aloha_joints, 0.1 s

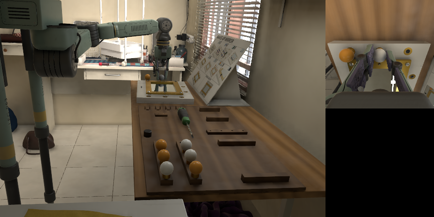R joints -91 97 85 74 84 96 106, 587 491 59, 1 0 -100, 100 1 1, 27. Torso joints 589. Base. Camera 493 -881 366, 7 94 -33, 100 -6 5
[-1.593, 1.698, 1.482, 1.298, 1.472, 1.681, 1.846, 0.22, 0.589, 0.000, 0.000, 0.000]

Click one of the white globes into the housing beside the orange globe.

[-1.593, 1.700, 1.482, 1.296, 1.466, 1.687, 1.848, 0.33, 0.588, 0.000, 0.000, 0.000]
